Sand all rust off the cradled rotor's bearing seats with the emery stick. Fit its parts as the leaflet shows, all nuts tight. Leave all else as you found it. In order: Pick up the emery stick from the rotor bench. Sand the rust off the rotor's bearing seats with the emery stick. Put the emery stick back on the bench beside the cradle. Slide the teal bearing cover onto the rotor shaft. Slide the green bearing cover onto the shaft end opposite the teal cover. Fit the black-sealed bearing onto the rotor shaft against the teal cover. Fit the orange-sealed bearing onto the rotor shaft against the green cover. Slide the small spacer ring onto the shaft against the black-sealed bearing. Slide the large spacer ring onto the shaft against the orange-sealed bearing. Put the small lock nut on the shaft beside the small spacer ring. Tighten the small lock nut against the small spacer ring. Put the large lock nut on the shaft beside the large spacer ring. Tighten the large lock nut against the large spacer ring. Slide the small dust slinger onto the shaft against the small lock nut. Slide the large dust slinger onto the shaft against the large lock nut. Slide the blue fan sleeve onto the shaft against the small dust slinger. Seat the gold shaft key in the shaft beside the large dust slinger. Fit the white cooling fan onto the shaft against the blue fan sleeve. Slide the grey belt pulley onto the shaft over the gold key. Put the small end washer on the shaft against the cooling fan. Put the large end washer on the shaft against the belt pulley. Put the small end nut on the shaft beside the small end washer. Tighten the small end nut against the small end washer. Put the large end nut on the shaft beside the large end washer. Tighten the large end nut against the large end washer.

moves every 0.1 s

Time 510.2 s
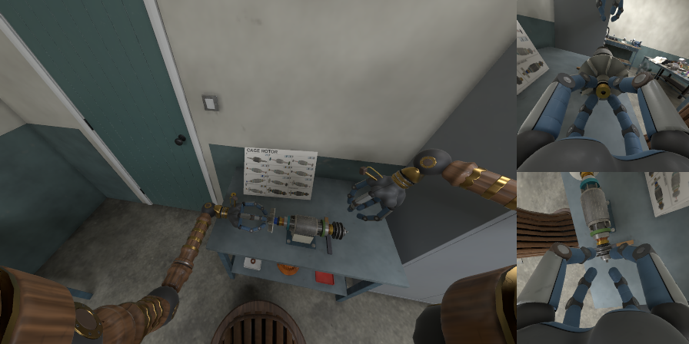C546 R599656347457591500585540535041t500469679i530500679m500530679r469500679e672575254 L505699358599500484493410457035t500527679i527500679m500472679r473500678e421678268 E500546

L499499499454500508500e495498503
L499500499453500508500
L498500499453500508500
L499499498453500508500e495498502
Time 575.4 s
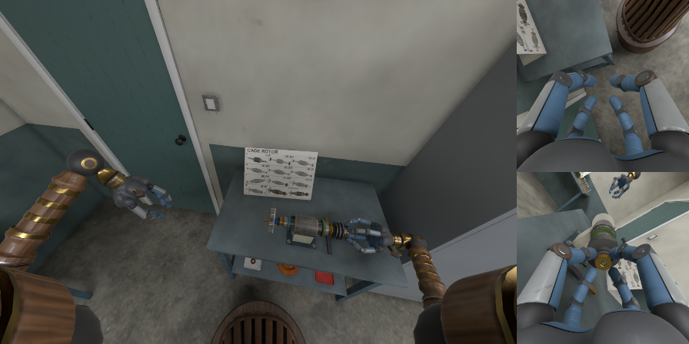C546 R606700342401500517516466593040t500470679i529500678m500530679r470500678e627661246 L401656345542591500526488404042t500531679i531500679m500469679r469500679e343626250 E500546

R499500499546500492500e492506504
R499500499530500494500
R500499499
hold
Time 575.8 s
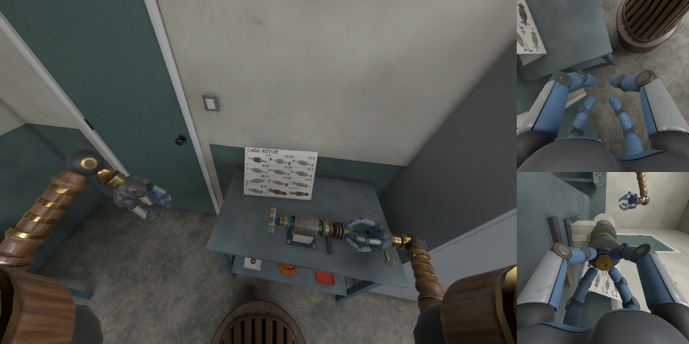C546 R606700342401500517512428568040t500470679i529500678m500530679r470500678e625663247 L401656345543591500526488404042t500531679i531500679m500469679r469500679e343626250 E500546

hold
R500499499520500497500
R500499499541500493500t500502500i499500500m500498500r501500500e494505505
R500500499548500491500t500508500i493500500m500492500r507500500
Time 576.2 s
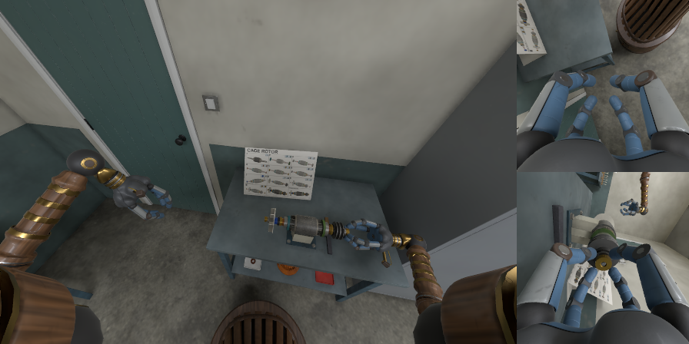C546 R606700342401499517509415551040t500470679i529500678m500530679r470500678e623664248 L401656345543591500526488404042t500531679i531500679m500469679r469500679e343626250 E500546

R500500499547500491500t500511500i489500500m500488500r511500500
R499499499532500495500t500502499i498500499m500497499r502500499e497502503
Rt500504496i493500495m501491494r507500495
R500500499500500500500t500511492i484499489m502481488r517500489
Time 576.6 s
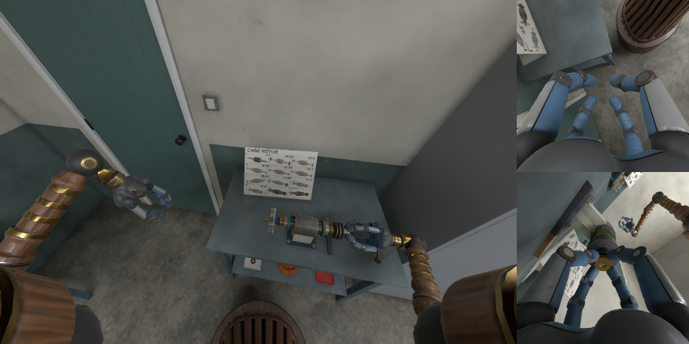C546 R606700342401499516501400498028t500477678i524501678m499525679r476500678e621665248 L401656345543591500526488404042t500531679i531500679m500469679r469500679e343626250 E500546

R500500499495500500500t500512493i483499490m501481489r518500490
R501500499481500503500t500512493i482499490m501479488r519500489
R501500499464500506500t500514492i479500488m500477486r521500488
R501500499456500508500i478500487m500476485r522500487e509495498
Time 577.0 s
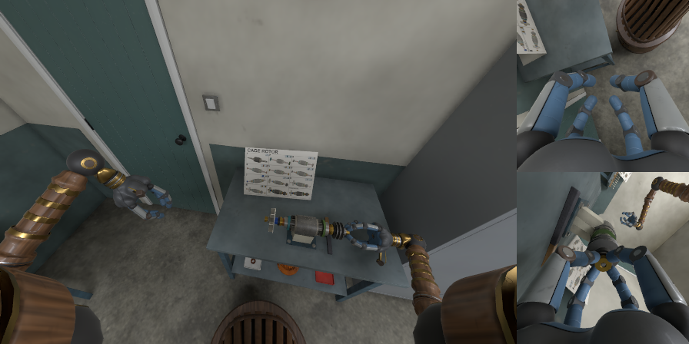C546 R606700342401500516505404527025t500479676i522500676m500523677r478500676e622665248 L401656345543590500526488404042t500531679i531500679m500469679r469500679e343626250 E500546

R502500499454500508500t500514492
R502500499453500508500i478501487m499476486
R502500499453500508500e510492499
R502500499453500509500
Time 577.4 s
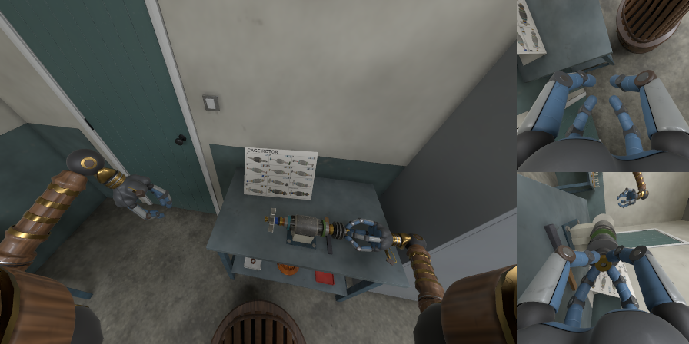C546 R606700342401500516513444582025t500479676i523499676m501523677r478501676e626663247 L401656345543590500526488404042t500531679i531500679m500469679r469500679e343626250 E500546

R502500499453500509500e512491499
R502500499453500508500
R502500499453500508500m498476486r521498488e512491498
R502501499453500508500
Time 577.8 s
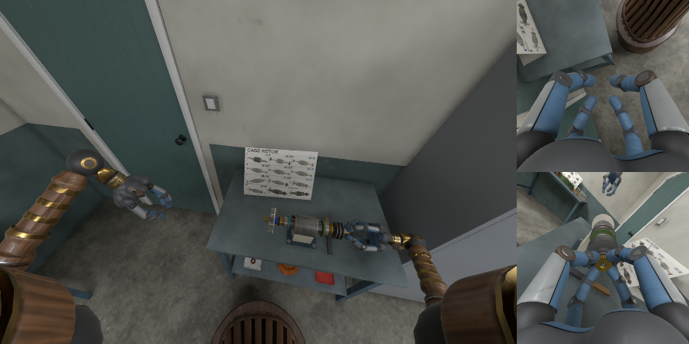C546 R606700342401500516516504599025t500479676i523499676m501523677r478501676e631659246 L401656345543590500526488404042t500531679i531500679m500469679r469500679e343626250 E500546

R502501499453500508500e512490500
R502501499452500508500
R502501499453501508500i477503487m496477487e513488500
R502501499459501507500
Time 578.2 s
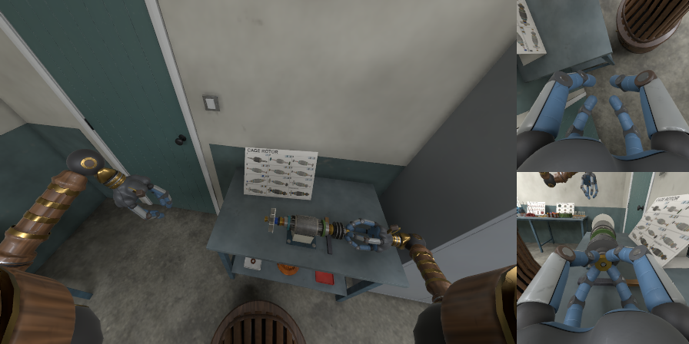C546 R606700342401499516511569572025t500478677i523498676m502522677r478500676e636655246 L401656345543590500526488404042t500531679i531500679m500469679r469500679e343626250 E500546

R501501499467500505500
R502501499471500505500
R501501499472500505500t500516491i477505486m494478486r520497488e510492502
R501501499472500504500
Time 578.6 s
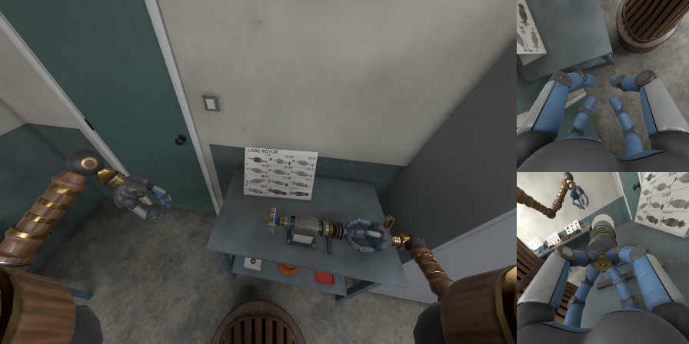C546 R606700342401499516503597526025t500478677i523498676m502522677r478501676e639652246 L401656345543590500526488404042t500531679i531500679m500469679r469500679e343626250 E500546

R502501499472500504500
R502501499472500505500t501516491i477506486m494478487r520496488
R501501499471500505500e509490503
R501501499471500504500
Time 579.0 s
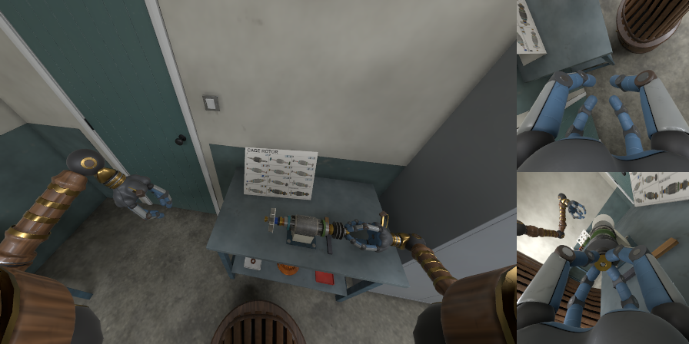C546 R605699342401499516496599485025t500478677i523498676m502522677r478501676e642648246 L401656345543590500526488404042t500531679i531500679m500469679r469500679e343626251 E500546

R502501499472500504500t501514492i480504489m496481489r517496490
R502501499481500503500t500506497i491503496m497492496r508498496
Rt500500499i500501500m499500500r500499500
R502501499499500499500t500499500i501501500m499501500r499499500
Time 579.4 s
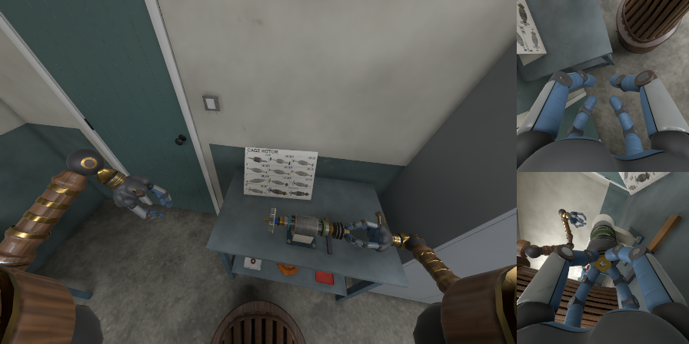C546 R606699342401499516493591460027t500476677i523496677m503523677r477502677e644646247 L401656345543590500526488404042t500531679i531500679m500469679r469500679e343626250 E500546

R501501499501500499500t500499500i502502500m499502500r499499500
Rt500499499i502501499m499502499r499499499
R500500499501500500500t500500499m500502500
hold
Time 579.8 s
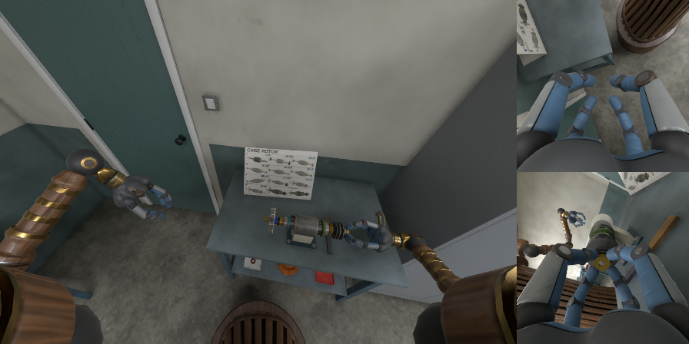C546 R606700342401500516493592462032t500473677i526497676m502525677r475501677e644646247 L401656345543591500526488404042t500531679i531500679m500469679r469500679e343626250 E500546

R500499499i499500500
Ri499500500
Rt500502499
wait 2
Rt500497502i501503503m498499502r499499503
Ri496503503m498494502r505499503
Rt500499501i496502501m498496500r504500501
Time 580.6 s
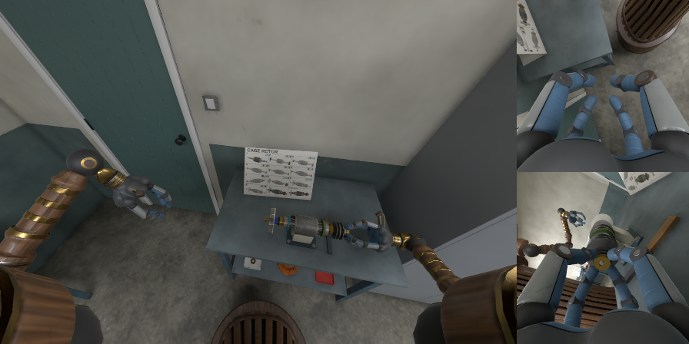C546 R606700342401500516493592462032t500471679i525500679m500523679r475500680e644646247 L401656345543591500526488404042t500531679i531500679m500469679r469500679e343626250 E500546

Rt500511496i487501493m499487493r513500493
Rt500520491i477500485m500477485r523500485
Rt500521488i472500481m500472481r528500480
R501499499497500500500m500473482r527500482
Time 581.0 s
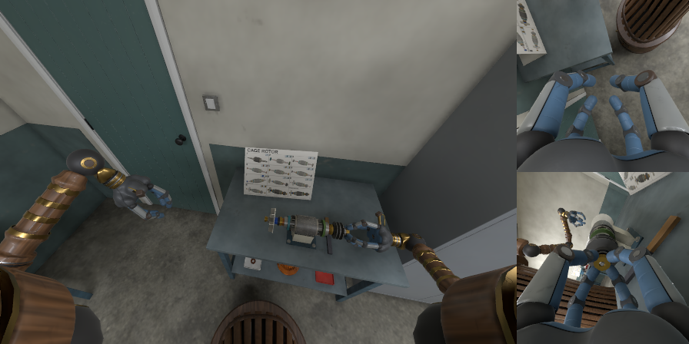C546 R606700342401500516493592461025t500476677i522501677m501521677r478501677e644646247 L401656345543591500526488404042t500531679i531500679m500469679r469500679e343626250 E500546

R502499499490500502500t500519489i474499483
R503500499484500503500m498474483e505493504
R503500499482500503500r526497484
R503499499481500503500
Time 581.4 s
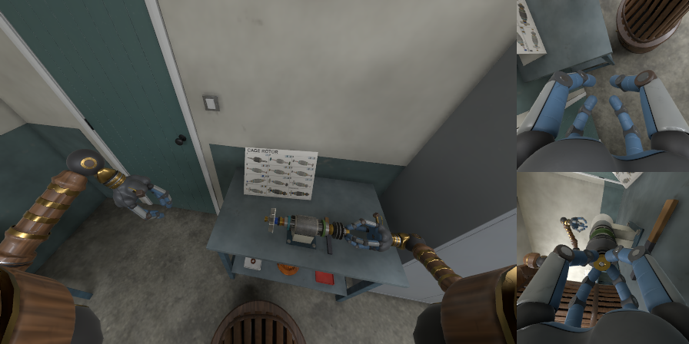C546 R606700342401499516491582444025t500476677i522498677m502521677r478504677e646644248 L401656345543590500526488404042t500531679i531500679m500469679r469500679e343626250 E500546

R503499499481500503500i475504484m496474483r526494483
R503499499484501503500i475506484m495474483r526492483e506492503
R503500499491501501500
Rt500511494i484504491m496484491r516496491
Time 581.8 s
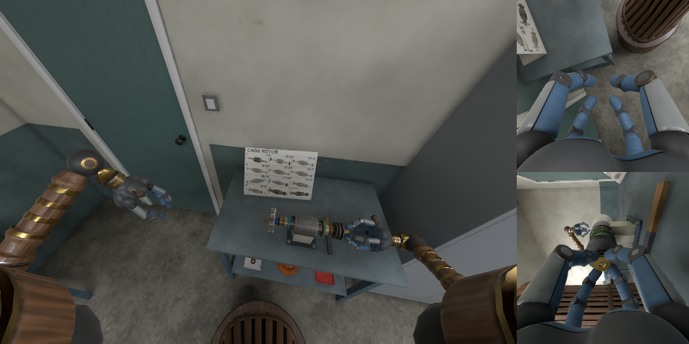C546 R606700342401500516488569428024t500476677i521496676m505520677r478506677e648642248 L401656345543590500526488404042t500531679i531500679m500469679r469500679e343626250 E500546

R503500499501500500500t500502499i497501499m499497499r503499499
R503500499503500500500t500499500i501500500m499501500r499500500
Rt500499500i501500500m499501500r499499500
Rt500498499i502500499m499502499r499499499
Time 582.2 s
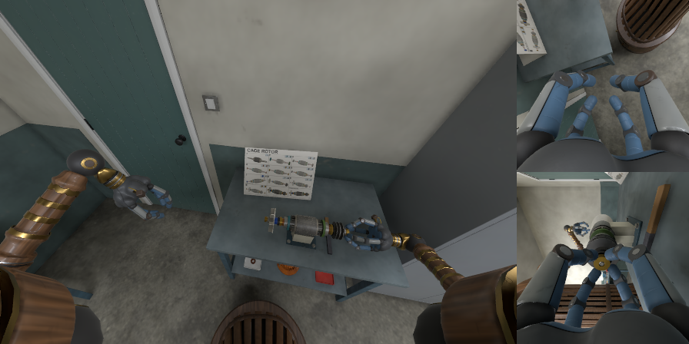C546 R606700342401499516488571430029t500474678i523495677m505523677r475506678e647643248 L401656345543591500526488404042t500531679i531500679m500469679r469500679e343626250 E500546

Rr499499499
Ri502500500
R500499499m500501500
Rt500501500
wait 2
Rt500496501i505501501m499507501r495499501
Rt500494501i507503501m497508501r493497501
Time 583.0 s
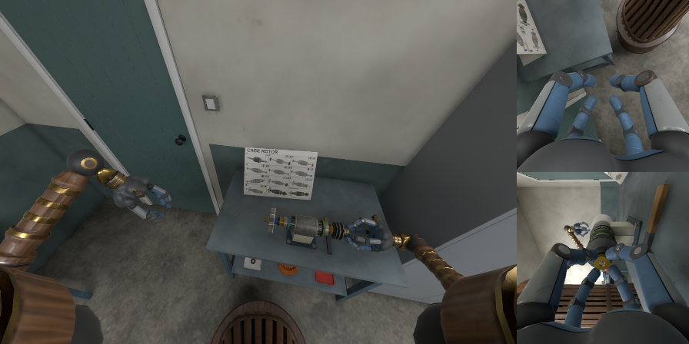C546 R606700342401499516488570430032t500473677i526496677m504525677r474505677e647642248 L401656345542591500526488404042t500531679i531500679m500469679r469500679e343626250 E500546

Rt500494502i507503502m497508502r494496502
Ri504503501m497505501r496496501
R501499499i502502501
R504499498t500499500
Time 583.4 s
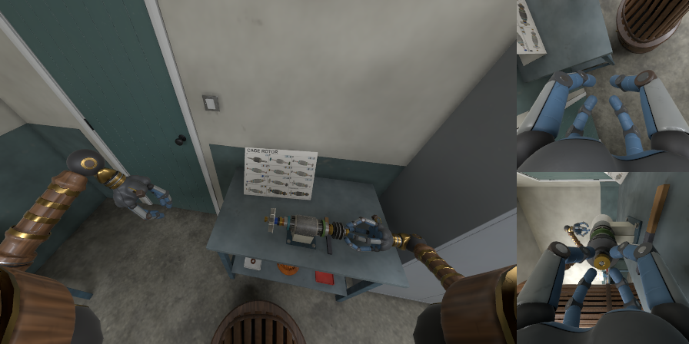C546 R606700342401499516488570430046t500467679i532499678m500533678r467501679e647642248 L401656345542591500526488404042t500531679i531500679m500469679r469500679e343626250 E500546

R507499498m500501501
R509500498i501500500
R510498498501499498500t500495500i505500500m500504500r495500500
R511495500503498494500t500490500i511500500m500510500r489500500
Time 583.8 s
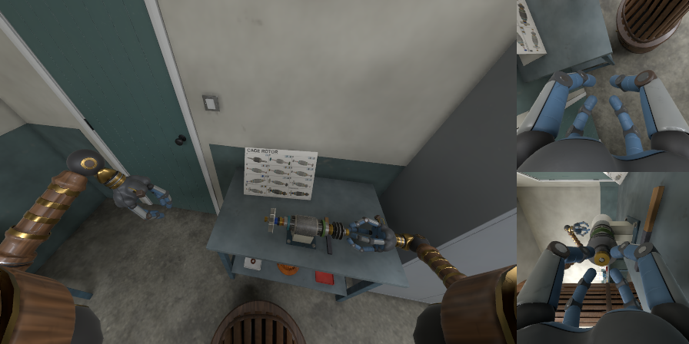C546 R610700341401500516489571430049t500465679i534500679m500535679r466500678e648641249 L401656345542591500526488404042t500531679i531500679m500469679r469500679e343626250 E500546

R509492504505497491500t500490500i511500500m500510500r489500500
R503489508507495487500
R496487511508493485500
R493486511508492485500
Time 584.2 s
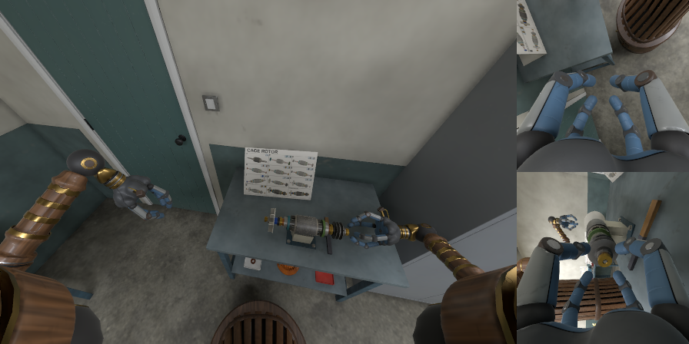C546 R612697344402516509507578437069t500456679i544500679m500544679r456500679e653634251 L401656345542591500526488404042t500531679i531500679m500469679r469500679e343626250 E500546

R492486511509491485500e515476509
R493486509509491486500e515474510
R494484507509491486500
R496483505509491486500
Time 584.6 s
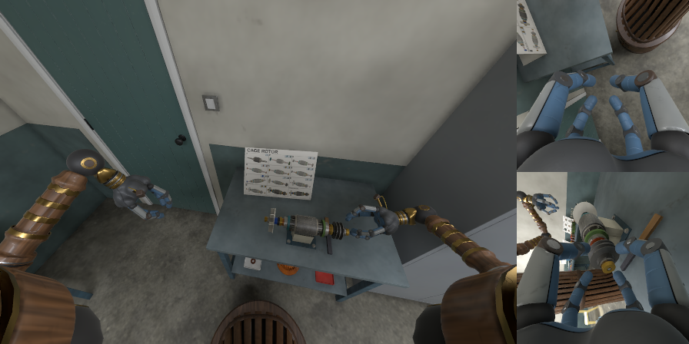C546 R609691348407537500532581451069t500455679i545500679m500545679r455500679e660623254 L401656345542591500526488404042t500531679i531500679m500469679r469500679e343626250 E500546

R497482503509491487500
R499481500509491487500
R500480498510490487500
R501479496510490488500
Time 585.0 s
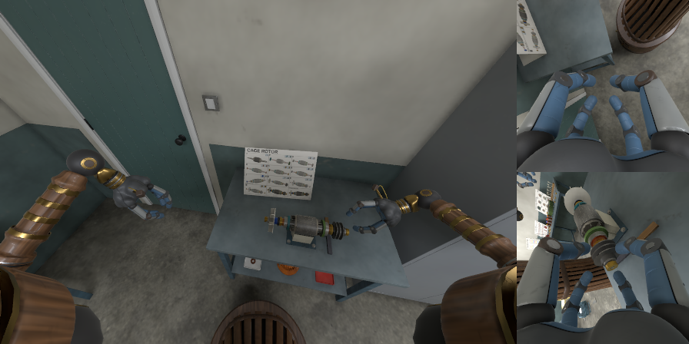C546 R609685349416553494552579466069t500455679i545500679m500545679r455500679e665612254 L401656345542591500526488404042t500531679i531500679m500469679r469500679e343626250 E500546

R500478496510491488500
R498477496510491487500e510471497
R495476496511490488500e509470498
R492475497511490488500
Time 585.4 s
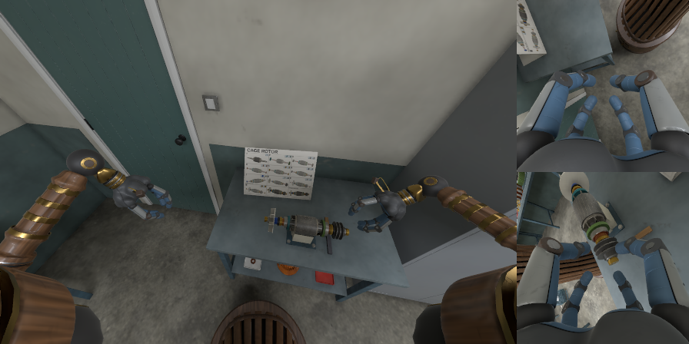C546 R609676348428569492570570487069t500455679i545500679m500545679r455500679e669600252 L401656345542591500526488404042t500531679i531500679m500469679r469500679e343626250 E500546

R490475498510491488500
R487474499510490488500
R486473499511490489500
R485473499511490489500
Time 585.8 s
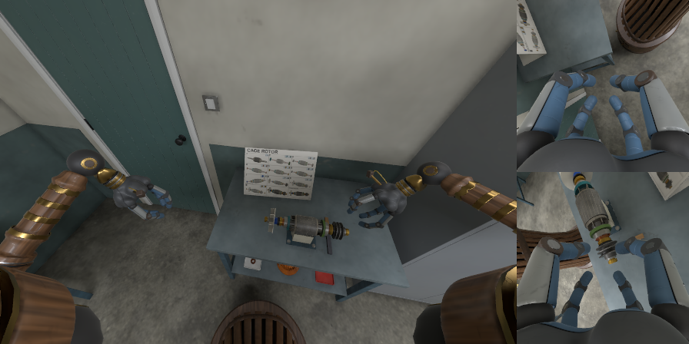C546 R604665347445584496583555512069t500455679i545500679m500545679r455500679e671588252 L401656345542591500526488404042t500531679i531500679m500469679r469500679e343626250 E500546

R486475499509491489500
R488481499507493491500e502475508
R492487499504495494500e501482508
R497493499502497498500
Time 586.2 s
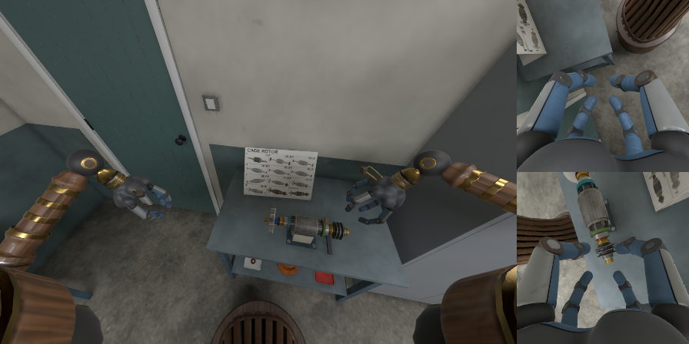C546 R599657347458591500587541527069t500455679i545500679m500545679r455500679e673578254 L401656345543591500526488404042t500531679i531500679m500469679r469500679e343626250 E500546

hold
hold
hold
hold
